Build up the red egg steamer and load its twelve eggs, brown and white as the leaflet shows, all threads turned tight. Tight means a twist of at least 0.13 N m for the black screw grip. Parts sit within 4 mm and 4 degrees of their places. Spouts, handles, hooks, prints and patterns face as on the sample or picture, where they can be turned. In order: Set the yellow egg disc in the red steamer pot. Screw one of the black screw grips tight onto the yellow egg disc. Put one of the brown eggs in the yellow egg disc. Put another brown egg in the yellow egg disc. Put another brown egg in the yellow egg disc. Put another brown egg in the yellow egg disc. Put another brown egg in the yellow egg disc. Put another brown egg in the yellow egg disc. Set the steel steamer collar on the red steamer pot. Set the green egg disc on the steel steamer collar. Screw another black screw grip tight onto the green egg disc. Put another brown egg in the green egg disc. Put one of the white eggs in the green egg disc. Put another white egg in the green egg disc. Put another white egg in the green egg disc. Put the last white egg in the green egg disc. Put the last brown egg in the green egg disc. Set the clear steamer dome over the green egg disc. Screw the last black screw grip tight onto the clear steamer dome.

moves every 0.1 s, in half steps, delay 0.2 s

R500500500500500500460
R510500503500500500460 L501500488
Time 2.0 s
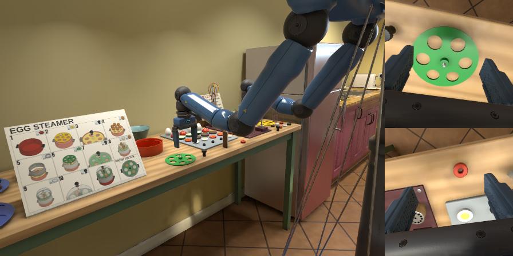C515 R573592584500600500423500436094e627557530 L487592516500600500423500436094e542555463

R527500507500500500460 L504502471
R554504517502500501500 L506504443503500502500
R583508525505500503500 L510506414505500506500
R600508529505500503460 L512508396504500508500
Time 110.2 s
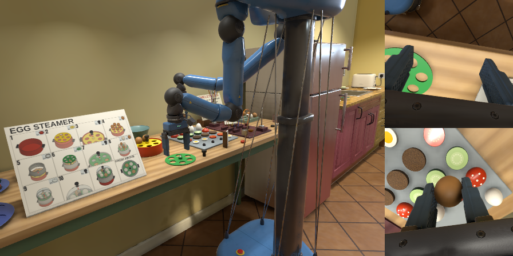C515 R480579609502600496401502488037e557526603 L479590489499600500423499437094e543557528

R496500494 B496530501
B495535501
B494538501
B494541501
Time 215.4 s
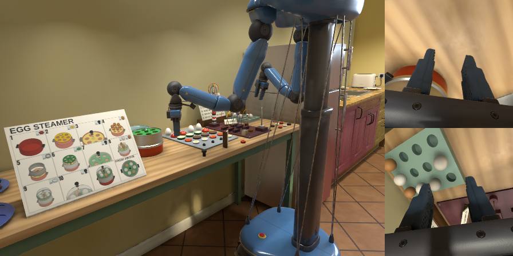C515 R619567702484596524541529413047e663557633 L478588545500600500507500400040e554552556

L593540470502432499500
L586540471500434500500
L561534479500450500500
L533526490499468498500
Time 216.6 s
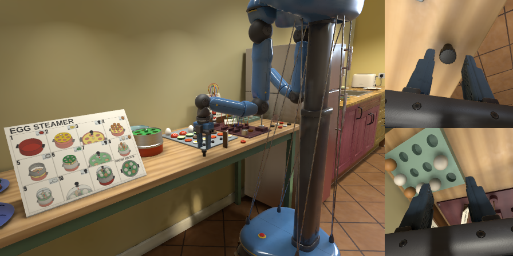C515 R619567702484596524541529413047e663557633 L509603535500600500578500437040e584557560

L500538500500500500491
L500532500
L500522500
hold
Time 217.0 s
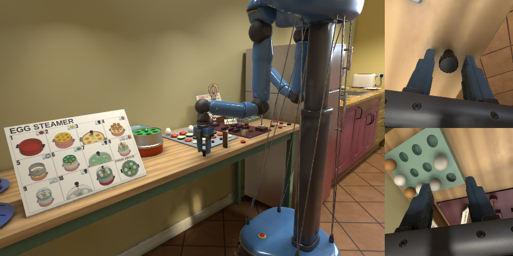C515 R619567702484596524541529413047e663557633 L509609535500600500578500437040e584557560

hold
L500500500500500500469
hold
hold
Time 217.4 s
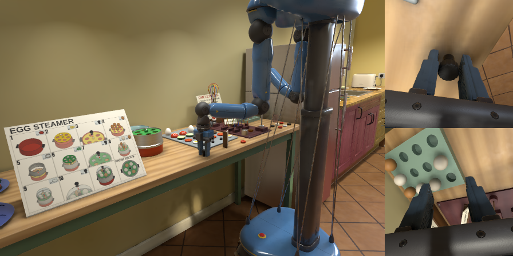C515 R619567702484596524541529413047e663557633 L509613535500600500578500437031e585557560

hold
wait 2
L497486503500492500500
L488470505500482500500
L462454511500462500500
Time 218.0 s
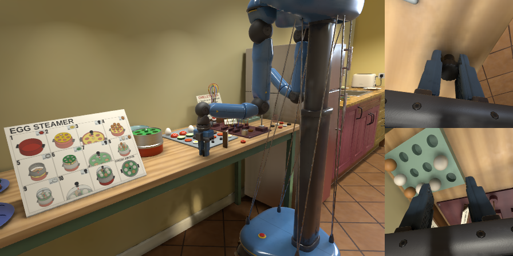C515 R619567702484596524541529413047e663557633 L509613535500600500578500437023e584557560

L433446521500442500500
L417446527500432500500
L410450527500430500500
L409450529501430502500
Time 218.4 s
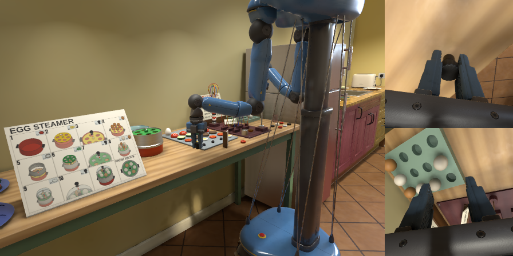C515 R620567702484596524541529413047e663557633 L501604538500600500592500462023e577557558

L408450532501430502500
L410450530501432502500
L410450530501432502500
L409452529500430500500
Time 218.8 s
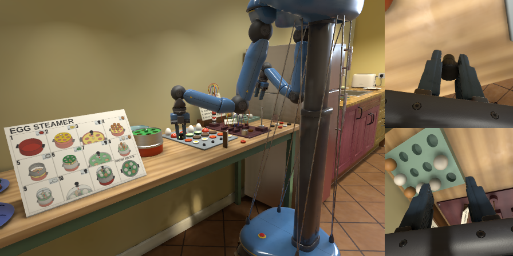C515 R619567702484596524541529413047e663557633 L478591545500600500598500521023e557553556

L407458530500430500500
L403464531501430502500
L401470532500430503500
L404476533500430503500
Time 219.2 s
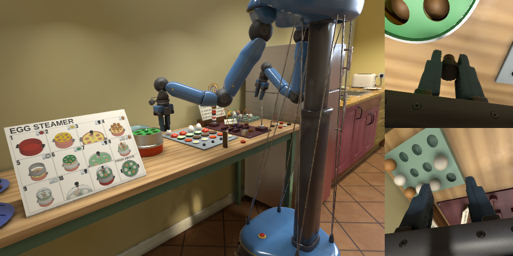C515 R619567702484596524541529413047e663557633 L457581552501600500573499568023e536544557

L411484529500434503500
L436496521501448502500
L462504511501466502500
L483504504498482501500
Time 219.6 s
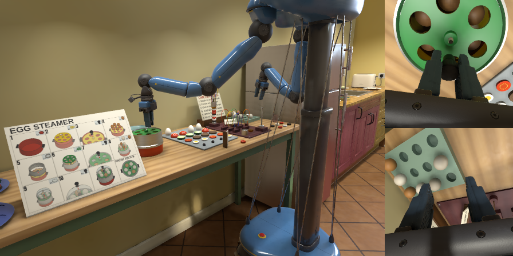C515 R619567702484596524541529413047e663557633 L438577558500600500535500594023e517529559

hold
hold
hold
L502508499
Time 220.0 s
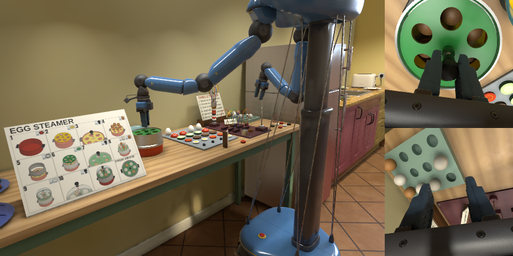C515 R619567702484596524541529413047e663557633 L433577560500600499519501598023e513524560

L502516499
L502518499
L499518498
L499516498
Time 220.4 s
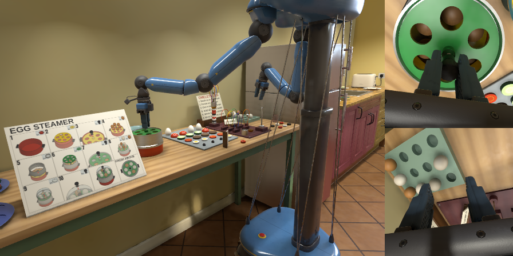C515 R619567702484596524541529413047e663557633 L433579560500600499519501598023e513524560

L499508498
L499508498500500500500
hold
L499508498500506500500
L499508498500532500500
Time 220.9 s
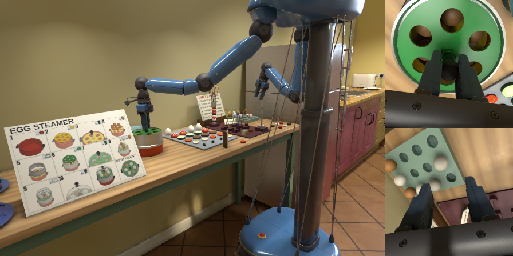C515 R620567703484596524541529413047e663557633 L433581560500600500519500598023e513524560

L500508497500562500500
L500508497500586500500
L499508498500600500500
L499508498500606500500
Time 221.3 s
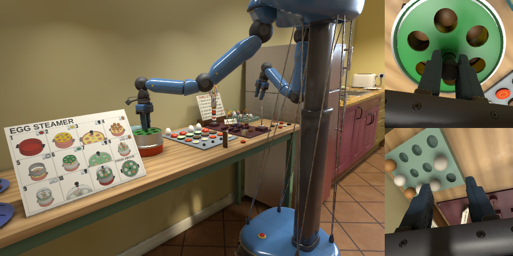C515 R620567703484596524541529413047e663557633 L433581560500600500536500593023e513524560

L499508498500608500500
L499508498500608500500
L499508498500608500500
L499508498500608500500
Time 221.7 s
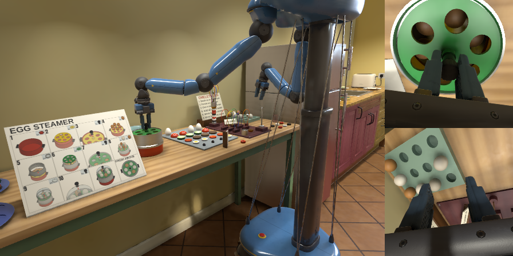C515 R620567703484596524541529413047e663557633 L433581560500600500594500534023e513524560

L499508498500608500500
L499508498500608500500
L499508498500608500500
L499508498500608500500
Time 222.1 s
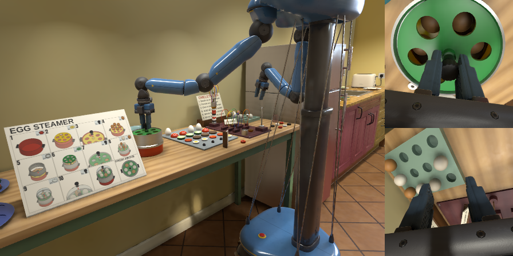C515 R620567703484596524541529413047e663557633 L433581560500600500589500454023e513524560

L499508498500608500500
L499508498500608500500
L499508498500608500500
L499508498498608501500
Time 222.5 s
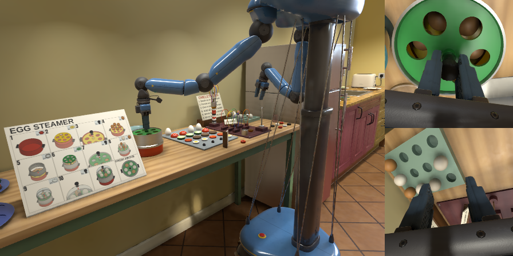C515 R620567703484596524541529413047e663557633 L433581560500600501527501404023e513524560

L499508498498608501500
L499508498500608500500
L499508498500606500500
L499508498498608501500
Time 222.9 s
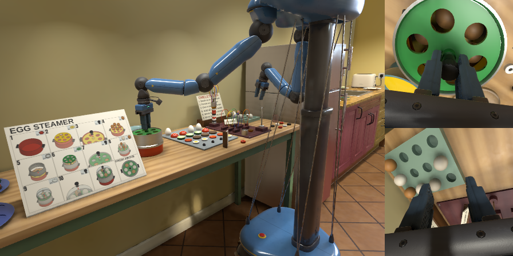C515 R620567703484596524541529413047e663557633 L433581560500600500447500415023e513524560

L499508498498608501500
L499508498500608500500
L499508498498608501500
L499508498498608501500
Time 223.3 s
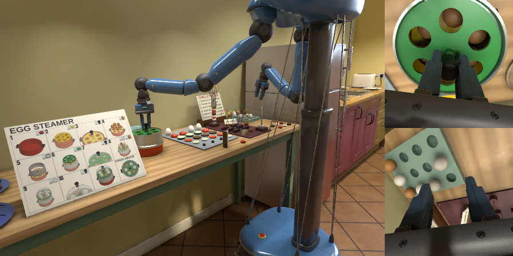C515 R620567703484596524541529413047e663557633 L433581560500600500404500471023e513524560

L499508498500608500500
L499508498500608500500
L499508498500604500500
L499508498500594500500
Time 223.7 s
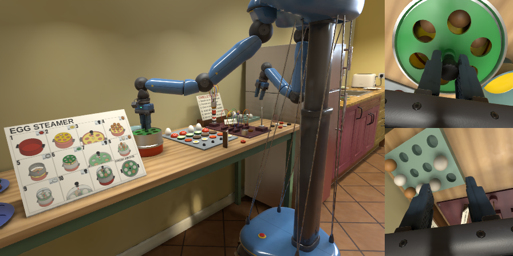C515 R620567703484596524541529413047e663557633 L433581560500600500419500559023e513524560

L499508498500576500500
L499506498500544500500
L499504498500516500510
hold
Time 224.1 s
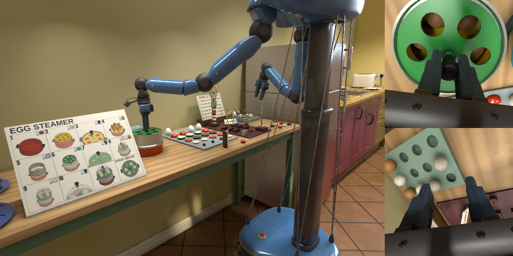C515 R620567703484596524541529413047e663557633 L433581560500600500475500597023e513524560

L499502498
hold
L499502498
hold
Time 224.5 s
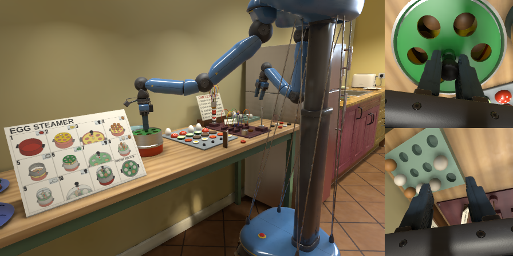C515 R620567703484596524541529413047e663557633 L433581560500600500482500598023e513524560

hold
hold
hold
L500500500500468500500
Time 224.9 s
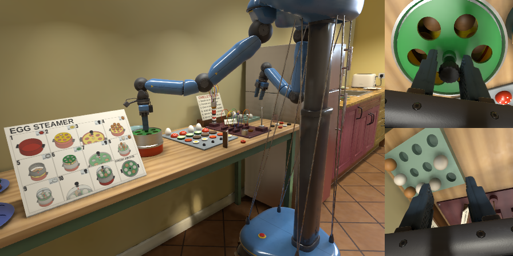C515 R619567702484596524541529413047e663557633 L433581560500600500482500598033e513524560

L500500500500434500500
L500500500501414502500
L500500500500400500500
L502498499500394500500
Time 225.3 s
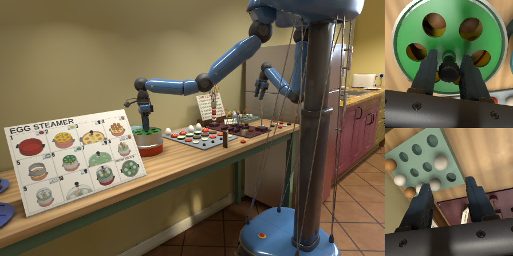C515 R619567702484596524541529413047e663557633 L433581560500600500465500594033e513524560

L500498500500394500500
L501500502500394500500
L501500502500394500500
L502500499500394500500
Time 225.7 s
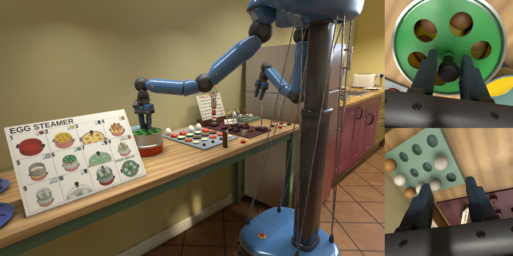C515 R619567702484596524541529413047e663557633 L433581560500600500406500535033e513524560

L500500500500394500500
L500500500500394500500
L500498500500394500500
L500498500500392500500
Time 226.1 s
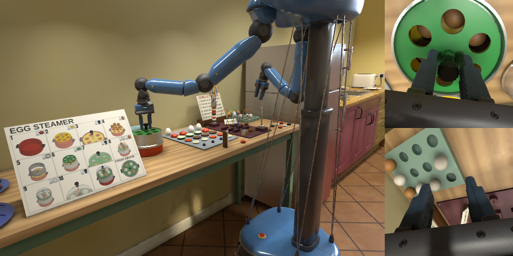C515 R619567702484596524541529413047e663557633 L433581560500600500411500455033e513524560

L500500500500392500500
L502500499500394500500
L502498499501394502500
L501500502501394502500
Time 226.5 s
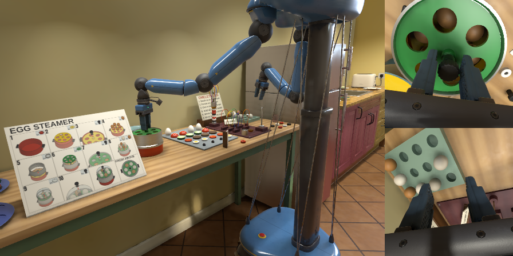C515 R619567702484596524541529413047e663557633 L433581560500600500473500404033e513524560

L501500502500394500500
L500498500502394499500
L500498500500394500500
L500500500500394500500
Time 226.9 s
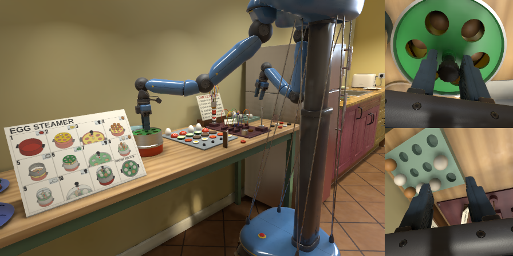C515 R619567702484596524541529413047e663557633 L433581560500600500552500414033e513524560

L500500500500392500500
L502500499500392500500
L503500500501394502500
L500500500501394502500
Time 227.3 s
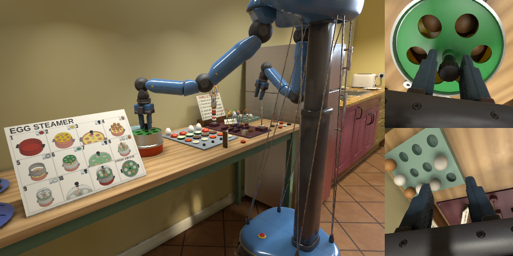C515 R619567702484596524541529413047e663557633 L433581560500600500595500470033e513524560

L500498500500394500500
L500498500500394500500
L500500500500396500500
L500500500500408500500
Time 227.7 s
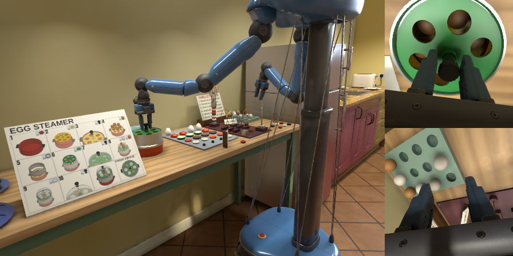C515 R619567702484596524541529413047e663557633 L433581560500600500581500558033e513524560

L500500500500426500467
L500500500500458500500
L500498500500486500500
hold
